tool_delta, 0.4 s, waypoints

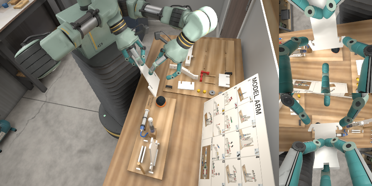R -60 487 505, 38 88 -28, -67 6 -74, 3, tips 0 -9 145, 7 1 144, -10 6 146. L 15 513 479, -58 82 -2, -10 -5 99, 82, tips 0 49 147, 42 -25 147, -42 -24 146. Base. Camera 799, -11 81 58, 99 13 0

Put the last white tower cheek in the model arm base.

R500500500500500500497t500509495i488498494m517490489 L500500497500499500501t500500500i500500500m500500501 B500500500
